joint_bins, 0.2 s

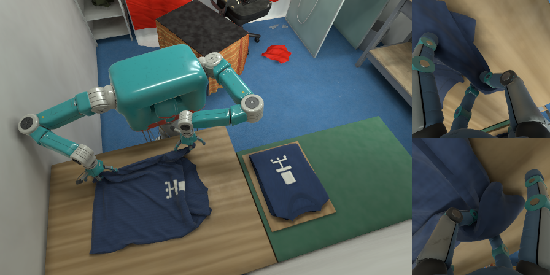R joints -19 78 12 141 -106 91 49, 243 -419 42, 4 -1 -100, -99 11 -4, 1, tips 0 -7 121, 77 0 122, 0 8 126, -75 0 122. L joints 93 29 -84 125 -97 81 -72, 290 34 77, 8 -1 -100, -99 13 -8, 0, tips 0 7 121, 76 0 121, 0 -5 125, -76 0 122. Torso joints 373. Base. Camera 834 -116 1132, -46 20 -86, 41 91 0

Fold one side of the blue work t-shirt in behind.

128 128 129 127 130 128 127 0 128 113 139 134 128 124 128 143 148 121 128 124 128 128 128 127 128 128 126 0 128 143 140 134 128 125 128 113 148 121 128 125 128 128 128 128
